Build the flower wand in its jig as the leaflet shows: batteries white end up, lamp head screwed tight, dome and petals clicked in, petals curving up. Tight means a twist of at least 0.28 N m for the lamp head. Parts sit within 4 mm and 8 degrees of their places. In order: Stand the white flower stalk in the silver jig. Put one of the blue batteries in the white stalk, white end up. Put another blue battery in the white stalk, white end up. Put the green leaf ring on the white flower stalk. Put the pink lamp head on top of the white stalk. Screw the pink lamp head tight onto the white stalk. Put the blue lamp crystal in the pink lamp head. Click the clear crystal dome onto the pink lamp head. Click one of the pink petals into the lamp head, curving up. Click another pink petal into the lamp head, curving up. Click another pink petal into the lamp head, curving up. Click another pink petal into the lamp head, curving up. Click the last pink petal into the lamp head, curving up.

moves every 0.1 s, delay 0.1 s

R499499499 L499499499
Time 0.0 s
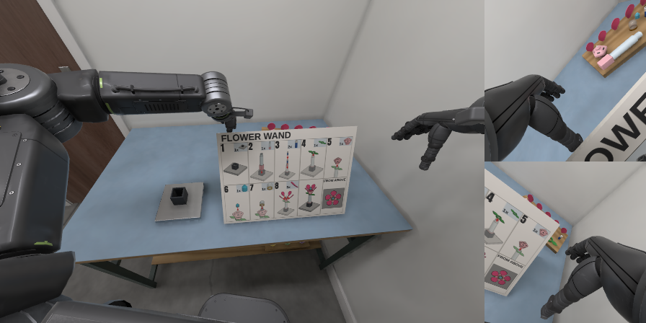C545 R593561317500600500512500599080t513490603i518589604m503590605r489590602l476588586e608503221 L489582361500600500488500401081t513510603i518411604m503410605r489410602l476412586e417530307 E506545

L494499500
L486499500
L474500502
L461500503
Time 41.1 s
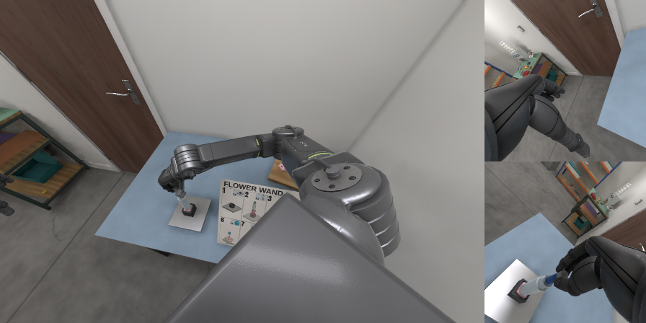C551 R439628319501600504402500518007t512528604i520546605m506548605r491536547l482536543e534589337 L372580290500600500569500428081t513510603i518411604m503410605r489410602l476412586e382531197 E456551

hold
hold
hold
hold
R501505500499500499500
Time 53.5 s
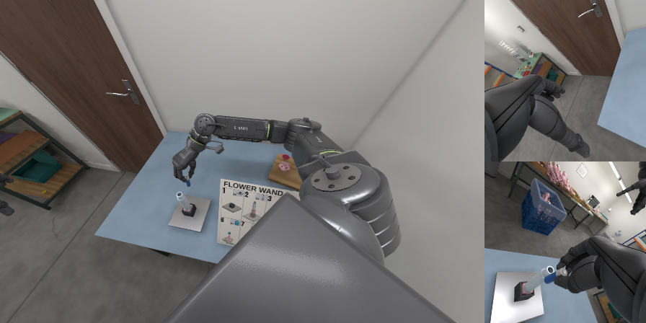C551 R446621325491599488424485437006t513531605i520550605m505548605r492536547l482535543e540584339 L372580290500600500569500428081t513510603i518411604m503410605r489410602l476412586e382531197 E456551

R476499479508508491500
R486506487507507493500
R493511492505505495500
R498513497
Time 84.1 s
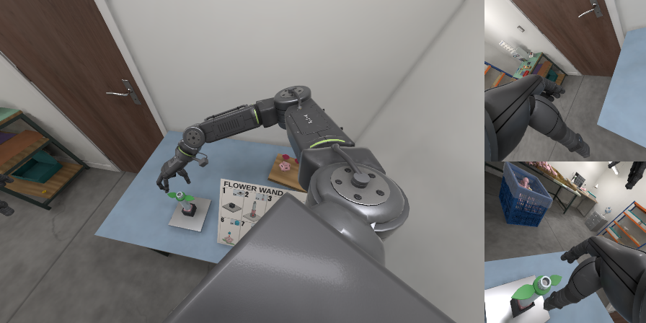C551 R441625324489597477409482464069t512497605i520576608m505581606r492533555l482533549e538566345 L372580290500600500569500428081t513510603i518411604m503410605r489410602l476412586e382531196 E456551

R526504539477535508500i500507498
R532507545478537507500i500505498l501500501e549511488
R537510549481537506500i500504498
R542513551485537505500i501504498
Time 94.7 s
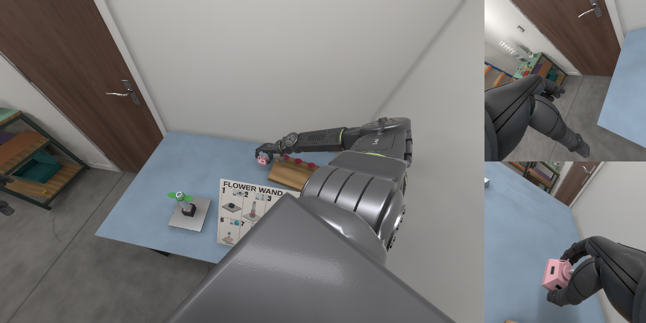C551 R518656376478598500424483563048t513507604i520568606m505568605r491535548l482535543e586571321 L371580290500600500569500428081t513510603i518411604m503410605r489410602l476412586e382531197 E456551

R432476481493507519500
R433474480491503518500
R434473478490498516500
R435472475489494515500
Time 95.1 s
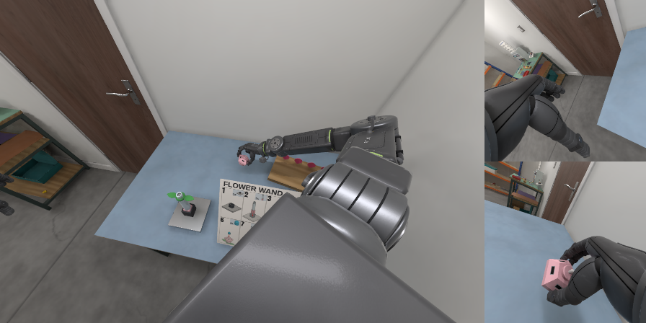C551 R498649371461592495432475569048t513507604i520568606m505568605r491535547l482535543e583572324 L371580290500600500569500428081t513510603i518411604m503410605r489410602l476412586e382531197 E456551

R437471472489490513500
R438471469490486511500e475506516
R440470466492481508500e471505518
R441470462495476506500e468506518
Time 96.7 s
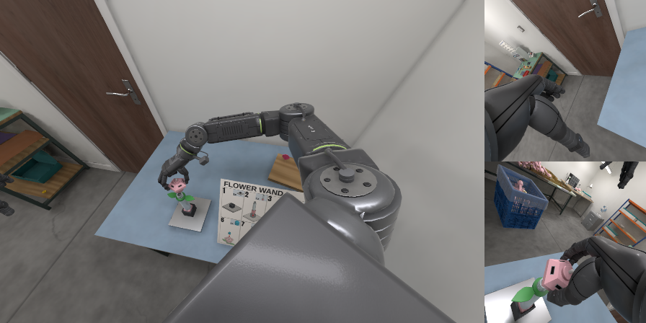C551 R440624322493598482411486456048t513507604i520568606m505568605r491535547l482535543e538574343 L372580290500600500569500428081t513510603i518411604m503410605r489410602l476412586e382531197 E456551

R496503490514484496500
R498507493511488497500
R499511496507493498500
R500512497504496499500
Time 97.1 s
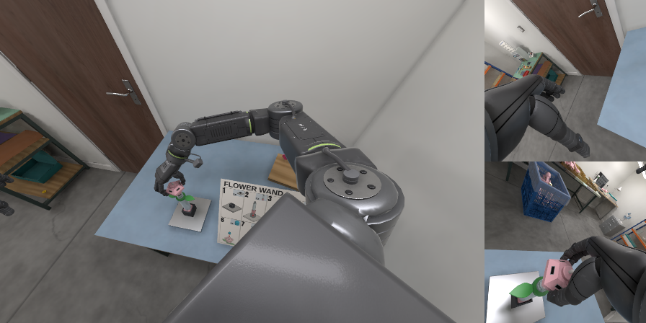C551 R439626319500600498420499440048t513507604i520568606m505568605r491535547l482535543e529573343 L372580290500600500569500428081t513510603i518411604m503410605r489410602l476412586e383531197 E456551

R501510499
hold
hold
R501500499
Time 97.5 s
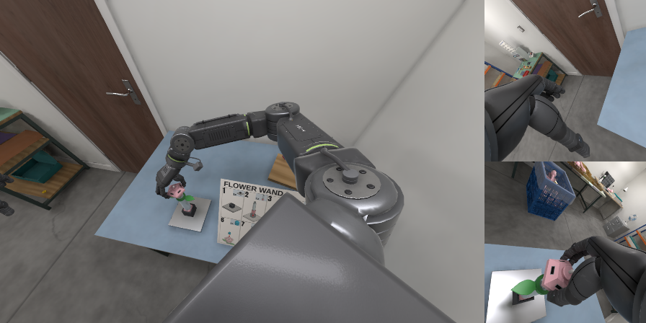C551 R439629319501600499421500438048t513507604i520568606m505568605r491535547l482535543e528574343 L372580290500600500569500428081t513510603i518411604m503410605r489410602l476412586e382531196 E456551

Rt502522497i498488498r500501499
hold
hold
hold
hold
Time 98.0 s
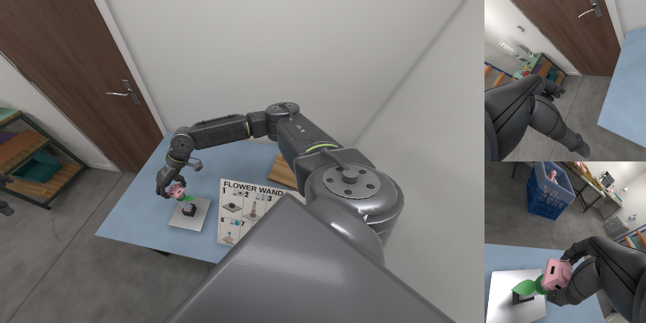C551 R439629319501600499421500438048t514507605i520568605m505568605r492536547l482535542e528574343 L372580290500600500569500428081t513510603i518411604m503410605r489410602l476412586e382531196 E456551

R502499500
hold
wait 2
R501502499501500500500
R501504499501500501500
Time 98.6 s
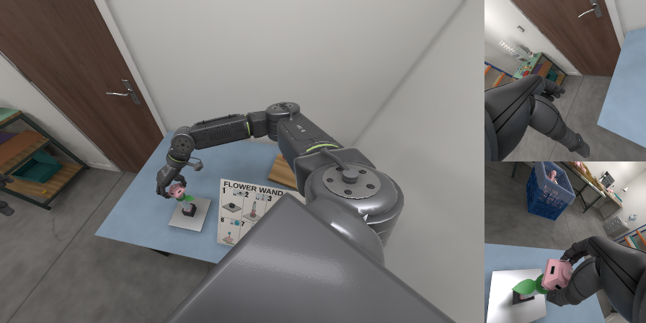C551 R439629319501600500421500438048t514507605i520568605m505568605r492536547l482535542e528574343 L372580290500600500569500428081t513510603i518411604m503410605r489410602l476412586e382531196 E456551

R501505499
R501504500501500501500
R501504500
R501505499
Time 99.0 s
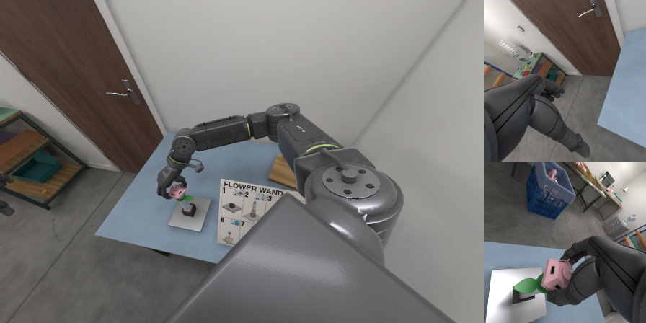C551 R439631319500600501421500438048t514507605i520568605m505568605r492536547l482535542e529575343 L372580290500600500569500428081t513510603i518411604m503410605r489410602l476412586e382531196 E456551

R501505499
R501505499t500523497m501489498
hold
hold
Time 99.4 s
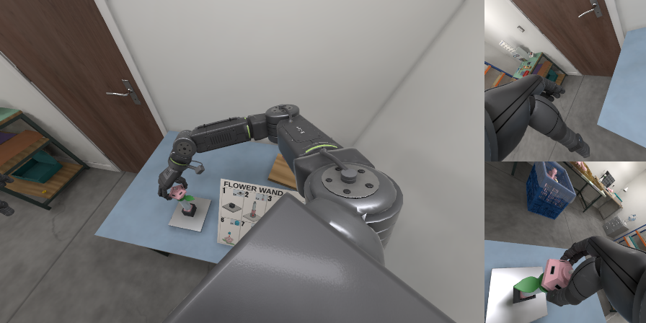C551 R439633319500600501421500438048t513507605i520568605m505568605r492536547l482535542e529576342 L372580290500600500569500428081t513510603i518411604m503410605r489410602l476412586e382531197 E456551

hold
R500500500500518500500t500521497i498489499m500490498
R500501501500536500500i498490499
R500501501501553500500t501520498
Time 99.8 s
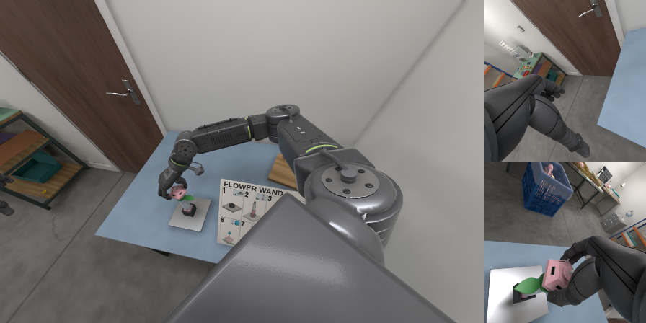C551 R439633319500600501412501452048t512507604i520568605m505568605r492536547l482535542e530575343 L372580290500600500569500428081t513510603i518411604m503410605r489410602l476412586e383531197 E456551

R501501500500562500500t502519498m501491498
R500501501501569501500i498491499
R500500502501571502500e488529488
R500500502501564502500t503518498e479524489
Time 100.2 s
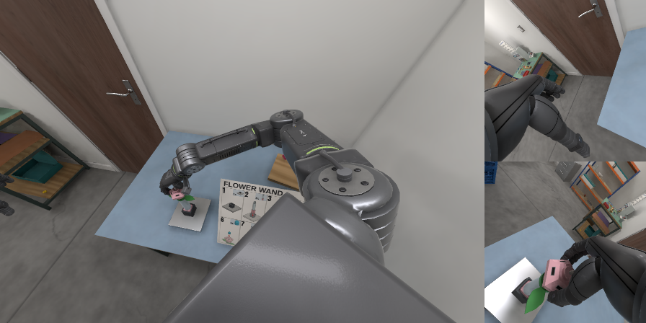C551 R439633320502600501403502524048t512507604i520568605m506568605r492536547l482535542e531582341 L371580290500600500569500428081t513510603i518411604m503410605r489410602l476412586e382531197 E456551

R501500501501552502500m500491499e473510493
R500500499501541501500t502515499i498493499m500493499e464482503
R501500500501527500500t500506500i499497500m500497500e467469508
R501501501501515500500t499500500i500501500m501500500e477471508
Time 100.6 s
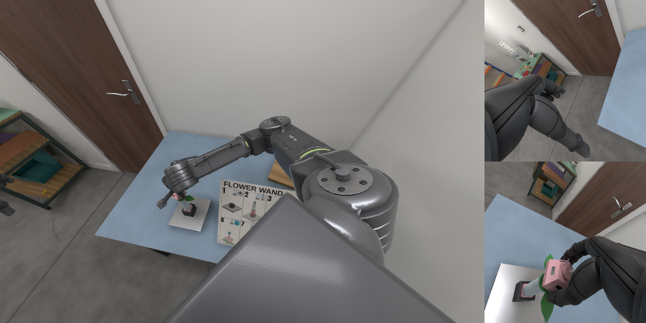C551 R439633320501600500426500567049t512507604i520568605m505568605r492536547l482535542e525583339 L371580290500600500569500428081t513510603i518411604m503410605r489410602l476412586e382532197 E456551

R501500501t500499500m500501500
R502498500t501499500i500502500m500502500
R502495500t501498500i500503500m500503500
R501492500500499500500t501496500i500506500m500507500r500500501l500500501
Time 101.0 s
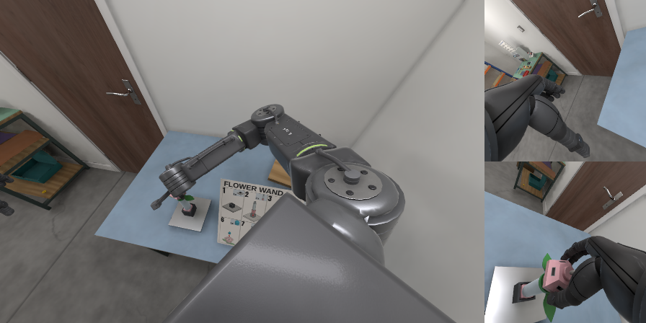C551 R439633320501600501432500573054t512504604i520571605m506571605r492536547l482535542e519575341 L372580290500600500569500428081t513510603i518411604m503410605r489410602l476412586e383531197 E456551

R501491499500489500500t501495500i500507500m500507500r500499503l500499503
R500492499500477500500t500498500r500497504l501498503
R501495498500459499500r500499505l501499504e522481508
R501498498500444499500e525475509
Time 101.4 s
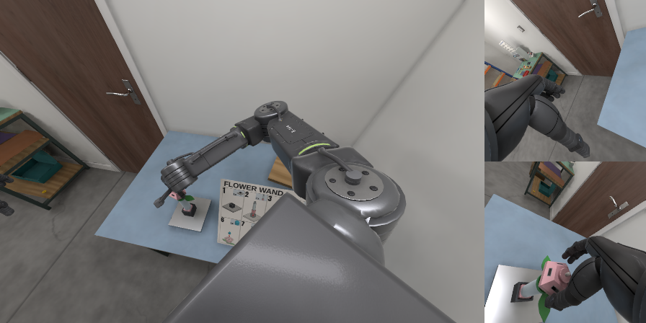C551 R439630320502600501417501556064t512501604i520578605m506577605r492534551l482533546e523572343 L372580290500600500569500428081t513510603i518411604m503410605r489410602l476412586e383531197 E456551

R501499498499435500500r500500502l500500502
R501499498499433501500r500500502
R501497499498437502500l500500501
R499497500499441502500r500500502l500500501
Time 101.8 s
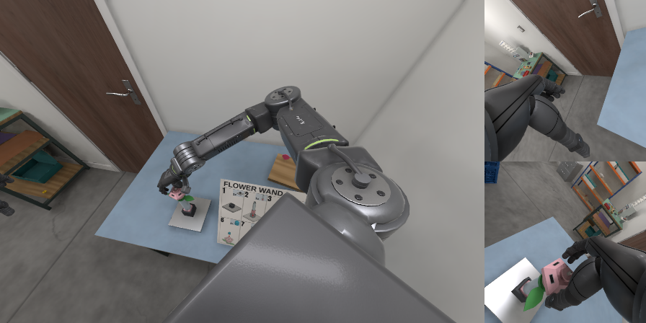C551 R439631319503600502400503493064t512501604i520578605m506577605r492534553l482533548e528565345 L371580290500600500569500428081t513510603i518411604m503410605r489410602l476412586e382531196 E456551

R498497501499443502500l500500501
R499497499499439502500l500500501
R501498497498434501500r500500501l500500501
R501498496497430501500e457517489
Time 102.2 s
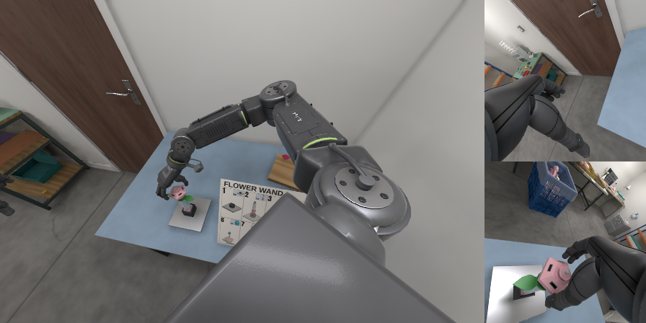C551 R439631320500600503435503424064t512501604i520578605m506577605r492534555l482533549e522563345 L372580290500600500569500428081t513510603i518411604m503410605r489410602l476412586e382531197 E456551

R501498496497431500500e448507486
R501497497498441500500e448496486
R501498498499455500500e458489488
R502498499500473500500
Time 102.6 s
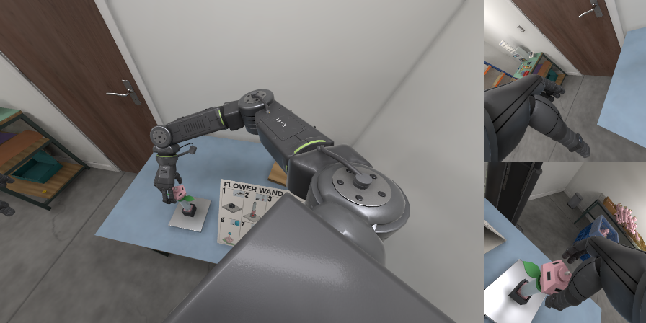C551 R439631319499600500495500400064t512501604i520578605m506577605r492534556l482533550e510565342 L372580290500600500569500428081t513510603i518411604m503410605r489410602l476412586e383531196 E456551

hold
hold
hold
hold
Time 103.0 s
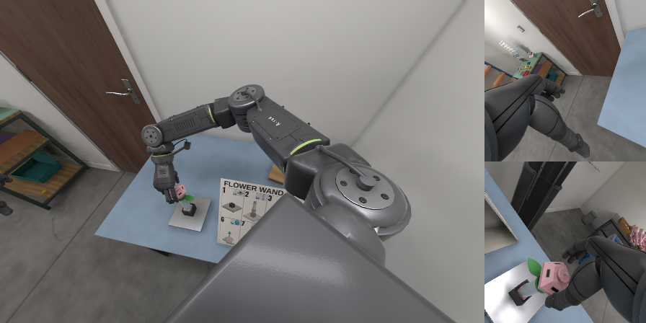C551 R440629319499600500512500401064t512501604i520578605m506577605r492534556l482533550e504562340 L372579290500600500569500428081t513510603i518411604m503410605r489410602l476412586e383531196 E456551

R500501499500499500500t501501500m500499500
R501505499500496499500t501505500i500495500m500495500
R501509500500494499500e487501494
R502508500500497499500t500505500i500495500m500495500e491499496
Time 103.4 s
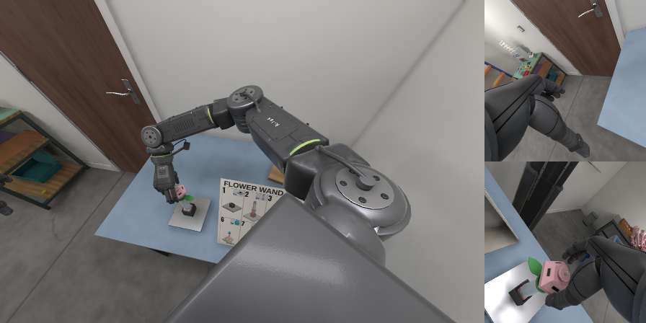C551 R439630319499600500514500401059t513504604i520575605m506575605r492534556l482533550e504562340 L372579290500600500569500428081t513510603i518411604m503410605r489410602l476412586e383531196 E456551

R501504500501504499500t500505500i500495500m500495500e498495499
R501501499501516500500t500505500i500495500m500495500e507495504
R501500500501528500500t500500501i499500500m500495500
R501500500500544500500t500501500i499500500m500499500
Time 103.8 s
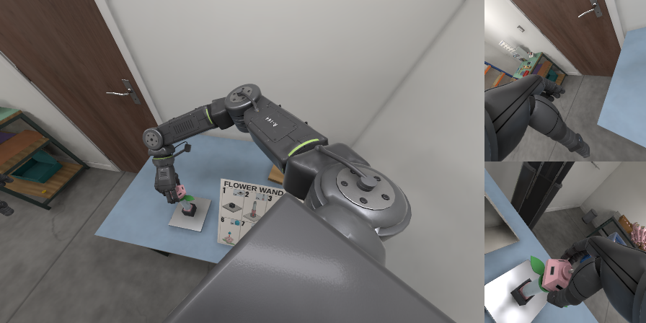C551 R439633319500600501501501400052t512506604i520571605m506569605r492534556l482533550e504561340 L372580290500600500569500428081t513510603i518411604m503410605r489410602l476412586e383531196 E456551

R501500500500558501500t501509500i499497500m500498500r500500499
R501500501500567501500t502516499i500493500m500496499r500500497l501500498
R501499501500568501500t502519498i499490499m500493498e532472510
R500499500499554502500
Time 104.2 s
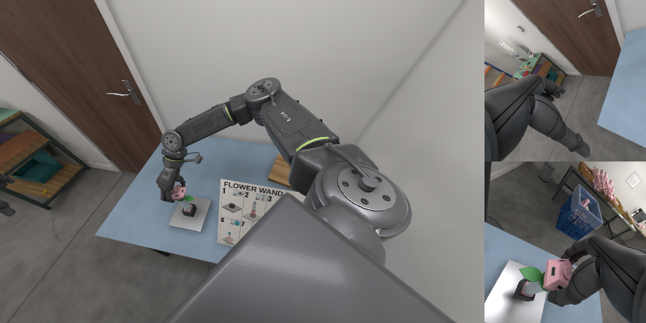C551 R439634319501600502436502423049t512508605i521571605m506569605r492534553l482533548e517557344 L372580290500600500569500428081t513510603i518411604m503410605r489410602l476412586e382532196 E456551

R500498499499537502500i499489499m499492498r500500498l500500498
R500499498499525501500r500500498
R500499498500519501500m500492499r500500498l500500498
R500499498500518501500e476462490
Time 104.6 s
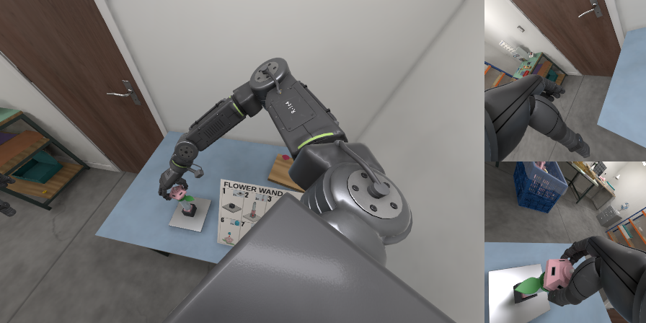C551 R439634319501600501412501453049t512508605i521571605m505568605r492534551l482533546e517547344 L372581290500600500569500428081t513510603i518411604m503410605r489410602l476412586e382532197 E456551

R502499498500517500500i498491500r500500498l501501498e478469490
R502499498499517500500
R502499498499518500500
R502500498499530500500t503518498r500501498l500500499
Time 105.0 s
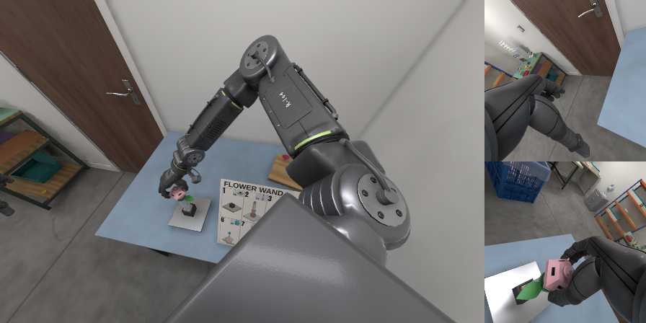C551 R439633319501600500405501468049t511508604i520571606m505568605r492534549l483534544e513539343 L372580290500600500569500428081t513510603i518411604m503410605r489410602l476412586e383531197 E456551

R502500501501547500500e533561510 Le500499502
R501499504502562501500
R500499505502570502500e496546497
R499499503501565502500
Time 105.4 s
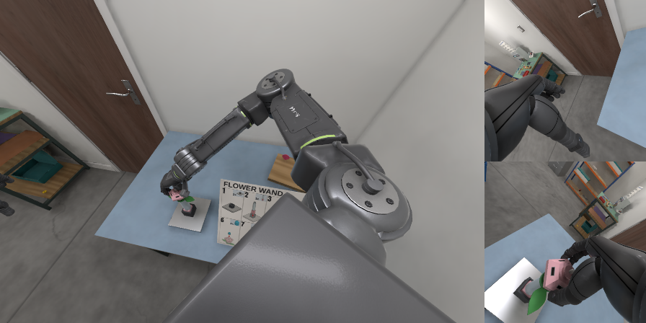C551 R439633319502600500405502531049t512508605i520571606m505568605r492535548l482534544e522559345 L371580290500600500569500428081t513510603i518411604m503410605r489410602l476412586e382531196 E456551

R500499501501553501500t502516498m500493499r500501499e473521492
R501499499501535501500t501507500i499496500m500497500e476507494
R501500499t500499500i500501500m500501500r500499500
R502499499501507500500i500501500r500499501e488492498
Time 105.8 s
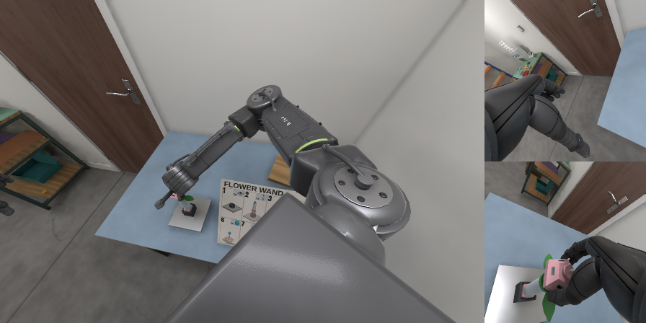C551 R439633320500600500431500572051t512507605i520572606m505569606r492535547l482534543e515564343 L372580290500600500569500428081t513510603i518411604m503410605r489410602l476412586e383531197 E456551

R502498500t500499500i500502500m500502500
R501495500t501498500i500502500m500502500e494488500
R501493499t501496500i500504500m500504500
R500491499500492499500t501495500i500506500m500507500r500500502l500500502
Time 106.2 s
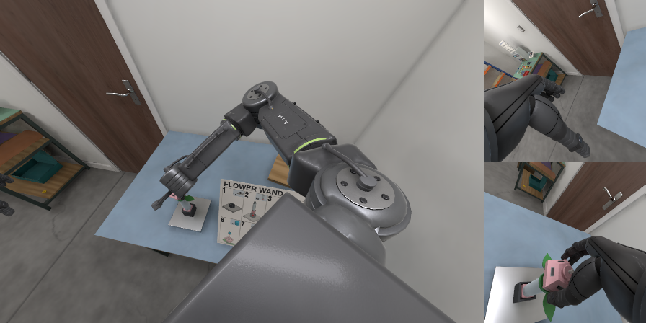C551 R439632320500600500432500573056t512504604i521575606m505572605r492534548l482534543e513560343 L372580290500600500569500428081t513510603i518411604m503410605r489410602l476412586e383531197 E456551

R501492499500480499500i500503500r500499505l500499502
R501494499500462500500t500498500l500499505
R502497499500446500500i499499500
R502499498499436500500r500500502
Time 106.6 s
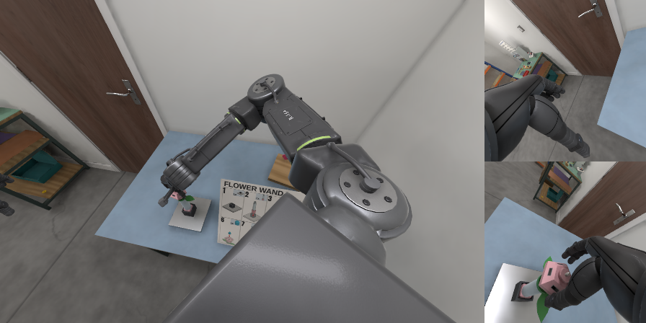C551 R439630320501600500415501552064t513501605i520578606m505577605r492533553l482533547e517558344 L372580290500600500569500428081t513510603i518411604m503410605r489410602l476412586e383531197 E456551

R502500497499433500500e502456500
R501499498498442501500r500500502l500500501
R500496501499458502500l500500501e468444487
R498495504500473502500e475464489
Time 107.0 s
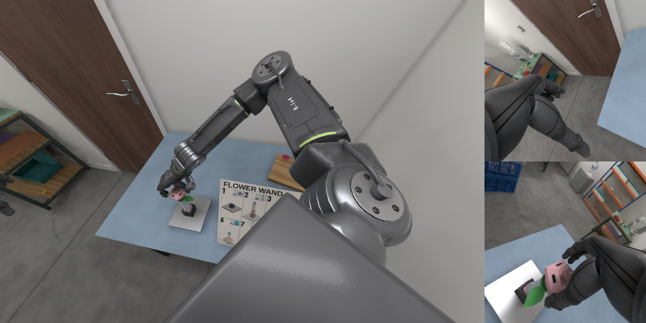C551 R440631318502600500403502476064t513500604i520577606m505577605r492533555l482533549e517541344 L371580290500600500569500428081t513510603i518411604m503410605r489410602l476412586e382531196 E456551

R498496503501480502500e497499499
R499498501500482501500e511523506
R502500499499481501500
R503500499499481500500
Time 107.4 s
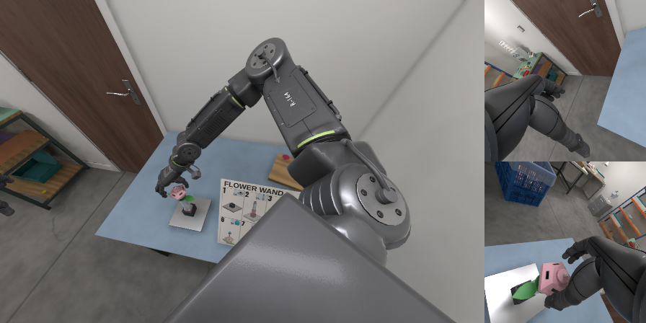C551 R439630319501600501411501455064t513500604i520577606m505577605r492533555l482533550e518543344 L372580290500600500569500428081t513510603i518411604m503410605r489410602l476412586e383531197 E456551

R502500499500479500500
R501499499500466500500
R501499498500449500500e488537497
R502499498499436500500
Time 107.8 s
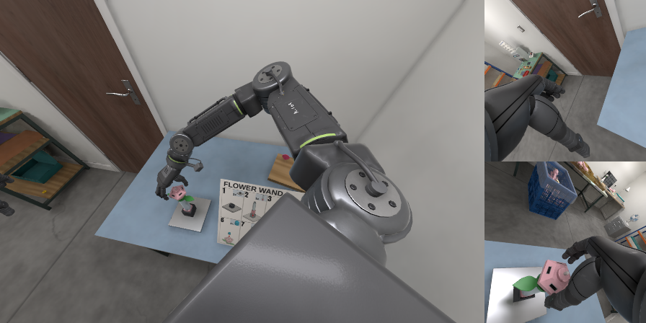C551 R439630319501600501427502432064t513500604i520577606m505577605r492533555l482533550e520551345 L372580290500600500569500428081t513510603i518411604m503410605r489410602l476412586e382531197 E456551

R502499498498431501500e458523487
R502499498498439501500
R501499498499451500500e460504485
R501499498500469500500
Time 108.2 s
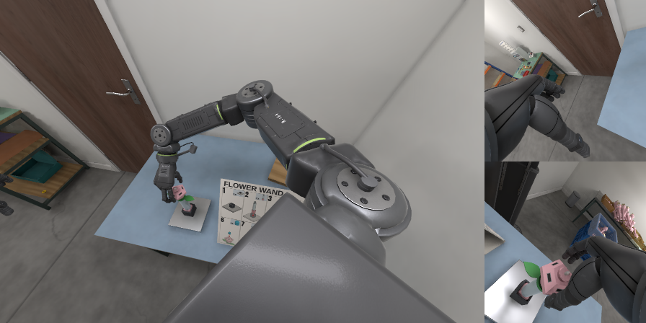C551 R440630319499600499492499400064t513500605i520577606m505577605r492533555l482533550e510560342 L372579290500600500569500428081t513510603i518411604m503410605r489410602l476412586e383531196 E456551

hold
hold
hold
hold
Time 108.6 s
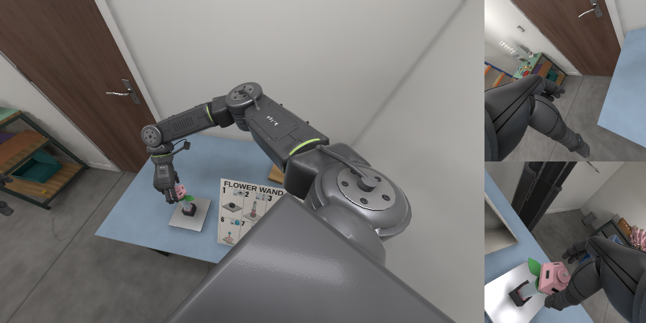C551 R440630319500600499512499401064t513500604i520577606m505577605r492533555l482533550e503560340 L372579290500600500569500428081t513510603i518411604m503410605r489410602l476412586e383531196 E456551

hold
hold
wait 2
Re500508499
R501500500501498500500t500503500i500499500m500497500e501513498
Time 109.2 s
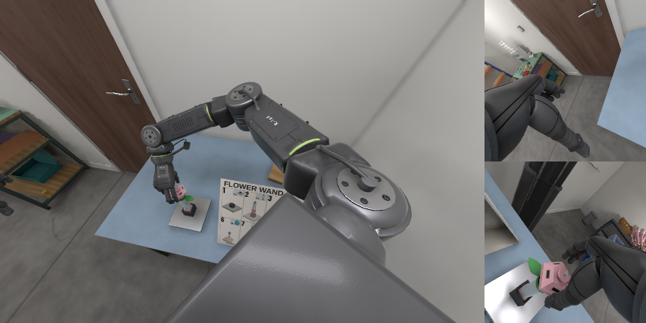C551 R440630319500600500512500401064t513500605i520577606m505577605r492533555l482533550e503561340 L372579290500600500569500428081t513510603i518411604m503410605r489410602l476412586e383531196 E456551

R502505500501493500500t500505500i500497500m500495500e494512496
R502510500501488500500t500505500e487508493
R501509500500492500500t500505500i500497500m500495500
R501505499500500500500t500505500i500497500m500495500
